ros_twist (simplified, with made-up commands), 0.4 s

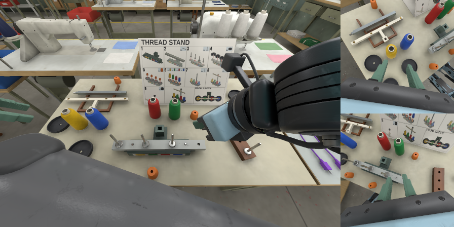R 392 -14 968, 33 38 -87, 75 -66 0, 28. L 280 494 953, 44 -22 -87, -47 -88 -1, 50. Base. Head 17 53. Camera 210 22 1219, 57 17 -80, 29 -96 0

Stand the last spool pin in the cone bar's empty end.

right_twist: {linear: {x: 0.049, y: -0.233, z: -0.054}, angular: {x: 0.01, y: 0.00, z: -0.02}}
right_gripper: {position: 0.028}
left_twist: {linear: {x: 0.000, y: 0.000, z: 0.000}, angular: {x: 0.00, y: 0.00, z: 0.00}}
left_gripper: {position: 0.050}
cmd_vel: {linear: {x: 0.000, y: 0.000}, angular: {z: 0.000}}
head: {pan: 0.00, tilt: 0.00}
